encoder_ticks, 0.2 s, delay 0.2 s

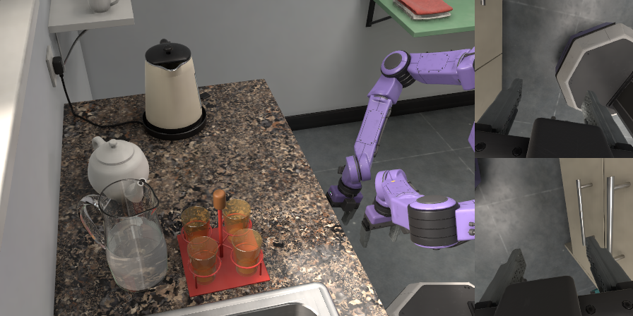R joints 60 49 74 102 -121 -59 -14, 442 -193 590, 25 6 -97, 94 22 26, 80. L joints 81 1 59 94 -83 -71 42, 336 -63 649, -1 0 -100, -97 -23 1, 80. Torso joints 674. Base. Camera 732 910 1764, 0 -77 -64, -100 0 0
2730,2609,2893,3213,672,1378,1894,80,2970,2058,2721,3117,1108,1244,2524,80,674,0,0,2048

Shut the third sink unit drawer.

done
